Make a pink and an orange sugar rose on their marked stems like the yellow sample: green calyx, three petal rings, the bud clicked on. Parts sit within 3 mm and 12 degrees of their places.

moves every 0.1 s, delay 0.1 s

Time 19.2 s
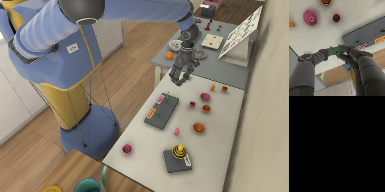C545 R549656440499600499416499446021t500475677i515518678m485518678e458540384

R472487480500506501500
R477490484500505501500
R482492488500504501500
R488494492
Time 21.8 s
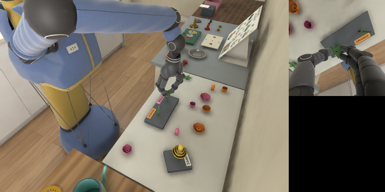C545 R534661424498600499411498455021t500475677i515518678m485518678e446543368

R499512502
R499510501
hold
R500500502
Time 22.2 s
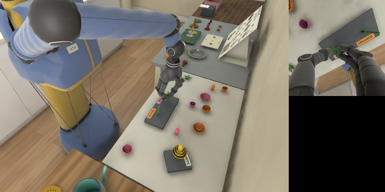C545 R534666424498600499411498455021t500475677i515518678m485518678e448546367

hold
hold
Rt500503499i500498500
Rt500501500i500499500m500499500
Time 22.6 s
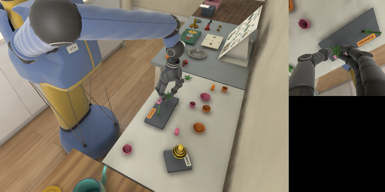C545 R534667424498600499411498455021t500475677i515518678m485518678e448547367

Rt500499500i500501500m500501500
Rt500498500i500502500m500502500
Rt500497500i500504500m500504500
Rt500496500i500505500m500505500
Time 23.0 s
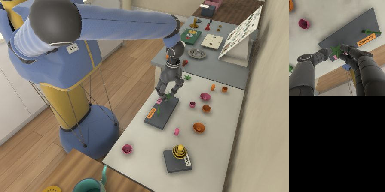C545 R534667424498600499411498455023t500474677i515519678m485519678e448547367

Rt500495500i500509500m500509500
Rt500498500
hold
hold
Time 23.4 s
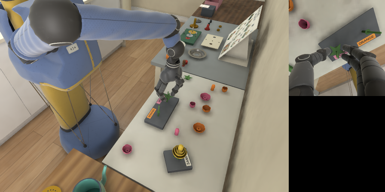C545 R534667424498600499411498455036t500469677i515527678m485527678e448547367

hold
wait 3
R499491501
R500482501e495490503
R500472502499498499500
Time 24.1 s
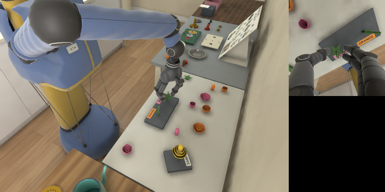C545 R534666424498600499411498455037t500469677i515529678m485529678e447546367

R501467504499496498500
R505470511498490497500
R509479519497485495500
R514491526497483494500
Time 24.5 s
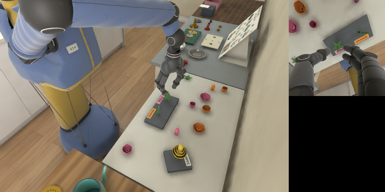C545 R535654426501600498414500448037t500469677i515529678m485529678e444538370

R516501529497482494500e512495518
R516507530497482494500
R515507530497482494500
R515506530497482494500
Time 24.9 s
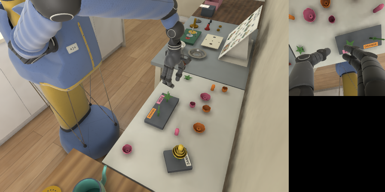C545 R542653437511599495431504428037t500469677i515529678m485529678e448535378

R516506530497482493500
R516507530497482493500
R515507530497482493500
R516507529497483493500e512502515
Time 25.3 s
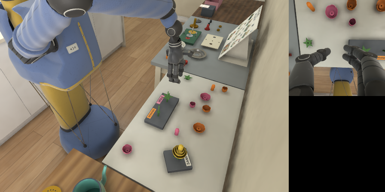C545 R549656450521598494453505412037t500469677i515529678m485529678e454535385

R516507529497483494500e512502515
R516507529497482494500e512504513
R516507530497482493500e512506511
R516506529498482493500e511506510
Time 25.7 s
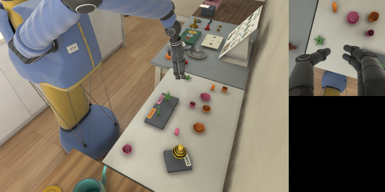C545 R556660462531595496478503402037t500469677i515529678m485529678e459535393

R515506529498482494500
R515506527497483494500
R513506524498486494500
R509504518499491496500
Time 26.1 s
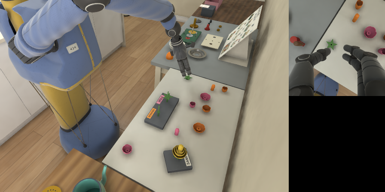C545 R563663474539592501505500400037t500469677i515529678m485529678e464537399

R506502511
R503501507
R501500505
hold
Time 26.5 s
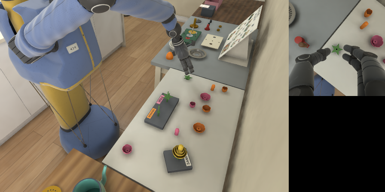C545 R566665480542591504513498401037t500469677i515529678m485529678e467539401

hold
R500499501
hold
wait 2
R502504501499500506500
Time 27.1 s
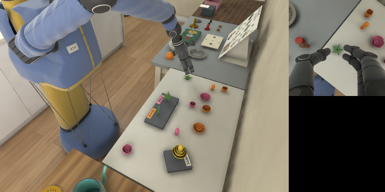C545 R567665480542591504512499401037t500469677i515529678m485529678e467539401

R505509501498500513500
R508513502497500517500
R508513502498500517500
R506513502498500517500
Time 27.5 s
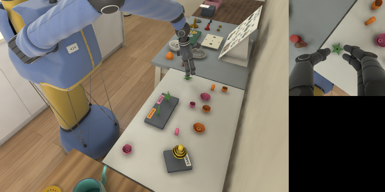C545 R569670480524597501513498401037t500469677i515529678m485529678e472542408

R505513501497500517500
R503514502498500513500
R502515503499500509500
R500514500
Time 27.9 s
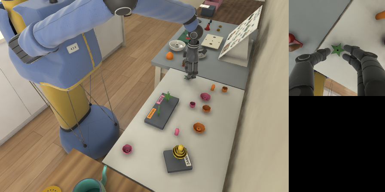C545 R570676480503600499513499401037t500469677i515529678m485529678e480548421

R499511501499500501500
R499506500
hold
Rt500499500
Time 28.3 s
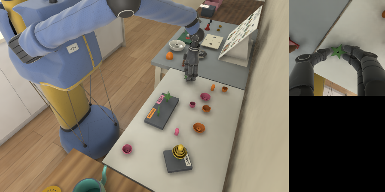C545 R570680480500600499513499401036t500470677i515529678m485529678e483551423

hold
hold
Rt500504500i500494500m500494500
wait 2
Rt500505500i500494500m500494500
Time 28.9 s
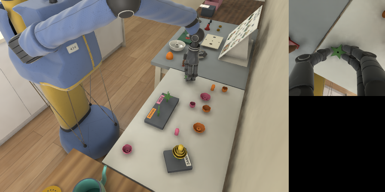C545 R570680480500600499514499401032t500471677i515525678m485525678e483551423

Rt500505500i500494500m500494500
Rt500505500i500494500m500494500
Rt500505500i500494500m500494500
Rt500506500i500494500m500494500
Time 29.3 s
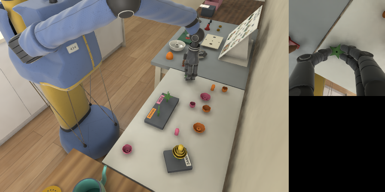C545 R570680480500600499514499401023t500473677i515519678m485519678e483552423

Rt500502499i500498499m500498499
Rt500505498i500498498m500498498
hold
Ri500497499m500497499
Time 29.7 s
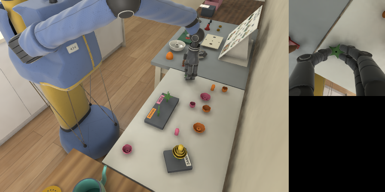C545 R570680480500600499514499401021t500473677i515517678m485517678e483552423

Rt500506499
hold
hold
R499495499
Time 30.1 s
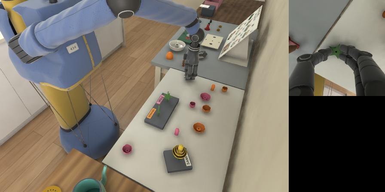C545 R570680480500600499514499401021t500474677i515517678m485516678e483552423

R498488498
R495478494
R490473488
R483474477
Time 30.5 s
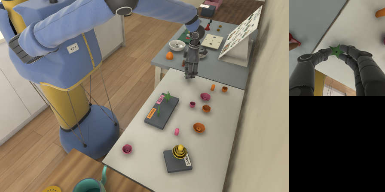C545 R569674478501600499513498401020t500474677i515517678m485517678e481548422

R477479467
R474482461e476482467
R473483460
R473482460
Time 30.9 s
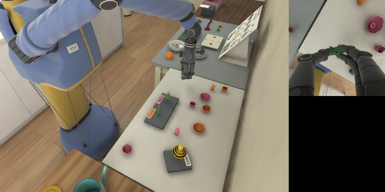C545 R560665463501600498513498401020t500474677i515517678m485517678e471540410

R473483460
R473483460
R473483460
R473483461
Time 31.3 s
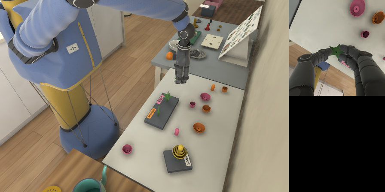C545 R548658445501600499513498401020t500474677i515517678m485517678e458533395

R473483461
R473483461e468488476
R473483460
R474482461
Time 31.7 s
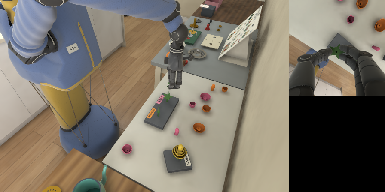C545 R537651428501600499513498401020t500474677i515517678m485517678e444527382

R474483461
R474483461
R474484463e471506470
R477490467e476511470
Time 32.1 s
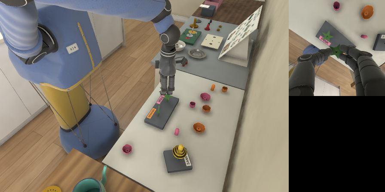C545 R525644410501600499513498401020t500474677i515517678m485517678e428523371

R480498471e481509478
R487508481e490507487
R493515491
R497515498
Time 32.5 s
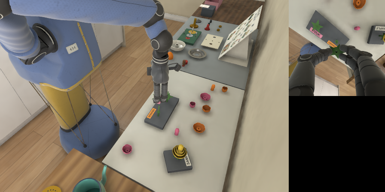C545 R518645399501600499513498401020t500474677i515517678m485517678e418527361

R499510500
R499504501
R499501502
hold
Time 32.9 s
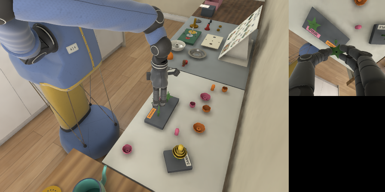C545 R518650398501600498513498401020t500474677i515517678m485517678e419529360

R500499501
R500499501
hold
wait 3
R503501503
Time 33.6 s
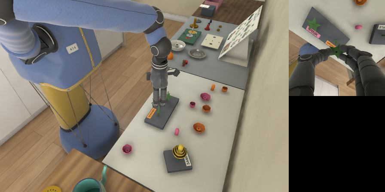C545 R518650398501600498513498401020t500474677i515517678m485517678e419529360

R507503504
R508505504
R506506504
R502507503
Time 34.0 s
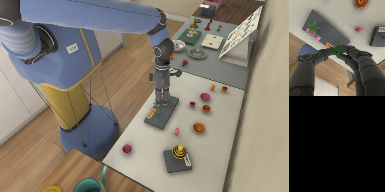C545 R521652399500600498513498401020t500474677i515517678m485517678e422530360

R500506502
R499506501
R499507501
R499507501
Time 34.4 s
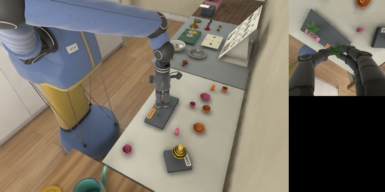C545 R521655400501600498513498401020t500474677i515517678m485517678e424532360

R499507501
R500510502e506514491
R500512502e507522486
R499514501e507520488
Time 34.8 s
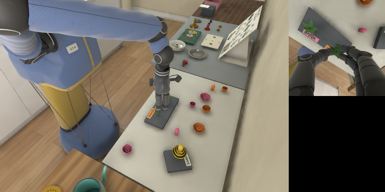C545 R521660400501600498513498401020t500475677i515517678m485517678e425535358

R499514501
R500511502
R500509502
R500505501
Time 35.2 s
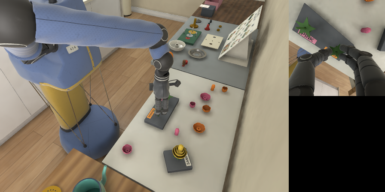C545 R521666400500600498513498401020t500475677i515517678m485517678e428541355

R499501501
hold
hold
Rt500504498i500498499m500497499
Rt500501500i500499500m500499500
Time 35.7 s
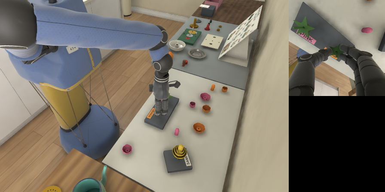C545 R521667400501600498513498401020t500475677i515517678m485517678e428542354

Rt500499500i500501500m500501500
Rt500498500i500502500m500502500
Rt500497500i500504500m500504500
Rt500496500i500505500m500505500
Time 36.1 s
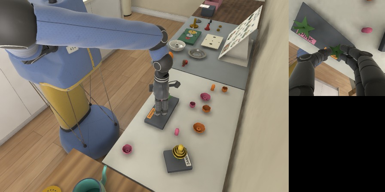C545 R521667400501600498513498401023t500473677i515519679m485518679e428542354

Rt500495500i500510500m500510500
Rt500498500
hold
hold
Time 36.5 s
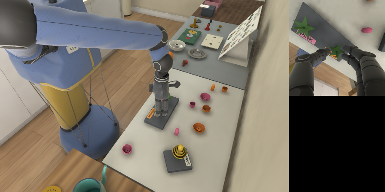C545 R521667400501600498513498401036t500468677i515527678m485527679e428542354

hold
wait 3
R500492501t500493500i500507500m500508500
R500484501t500488500i500512500m500513500
R500475502
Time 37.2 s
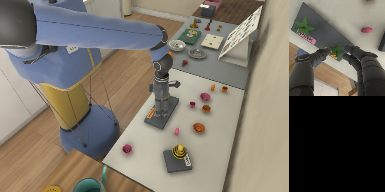C545 R521666400501600498513498401041t500468677i515531679m485530679e428541355

R501470501500501499500m500506499
R512472497499503494500
R525479493498505489500
R535495490497506486500e499506495
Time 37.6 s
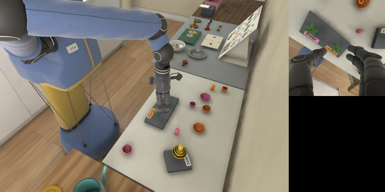C545 R523655399505600498511497401061t500457677i515541679m485541678e424537355

R541509488497506485500e505513494
R543516488497507484500e509519492
R543517488497507484500e511521491
R541517488497506484500e512521491
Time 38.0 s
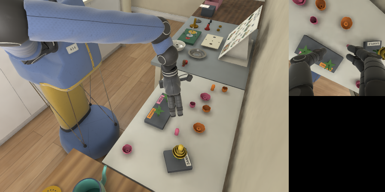C545 R541657393524597493501492400062t500457677i515541679m485541678e426541354

R539515489497506484500
R535514490497506486500
R531513492497505488500
R526510494498503490500
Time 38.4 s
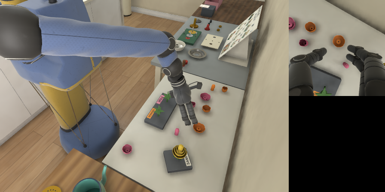C545 R558663388542590486490490401062t500457677i515541679m485541678e431548352

R520508495499503491500
R513504496499502494500
R508503499
R505501500
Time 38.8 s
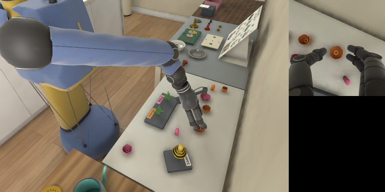C545 R567667385552584483484490402062t500457677i515541679m485541678e435553351

hold
hold
R500498501
hold
hold
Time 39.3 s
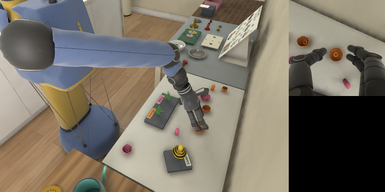C545 R569667384552584483484489402062t500457677i515541679m485541678e436554351

hold
R499505501e502513494
R499512500e503524489
R499518500e504524490
R500517501e505517495
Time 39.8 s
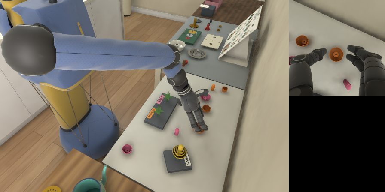C545 R569670384552584482484489402062t500457677i515541679m485541678e436558349

R500514502
R500509502
R499504501
R499501501
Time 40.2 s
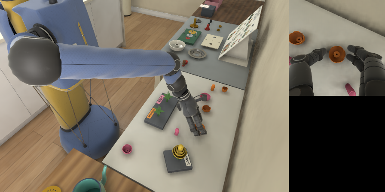C545 R569677384552584482484489402062t500457677i515541679m485541678e438563348

hold
hold
Rt500505500m500497501
Rt500502501m500498501
Rt500502501
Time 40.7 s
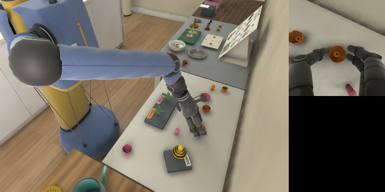C545 R569677384552584483484489402059t500459677i515541679m485540678e438563348

Rt500502501m500498501
Rt500502501
Rt500502501
Rt500502501m500498501
Rt500503501
Rt500503500
Rt500504500
Rt500505500m500498501
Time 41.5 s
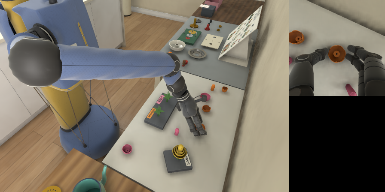C545 R569677384552584483484489402054t500463679i515541679m485538680e438563347

Rt500504500
R499497501m500497500
R499492501
R498485502m500496499
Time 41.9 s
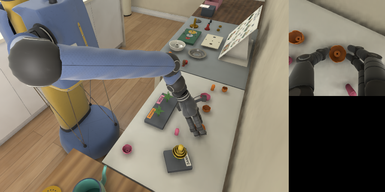C545 R569677384552584482484489402052t500466680i515541679m485539681e437563347

R493478503500502500500
R486473504500504500500
R475472506499507500500
R465474508499509500500
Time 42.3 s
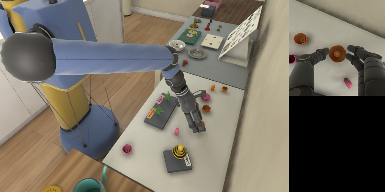C545 R566669385552583481481490402052t500465680i515541679m485539681e434559348

R458476510500510500500e484479502
R455478510500511501500
R456479510500510501500
R458481509500510501500
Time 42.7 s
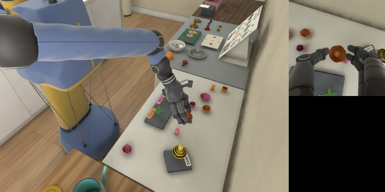C545 R549659388549583474468490406052t500465680i515541679m485539681e427549348

R462482508500509501500
R467484508499508501500e490483506
R473487507499507501500e493485507
R479489506500505502500e493489504
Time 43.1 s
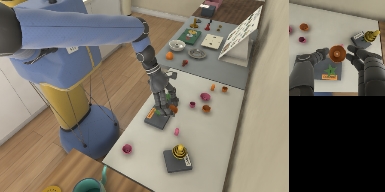C545 R533652391546583468456490411052t500465680i515541679m485539681e420542349

R485492504500503501500e495495501
R490494502
R494497502500501501500
R497498502
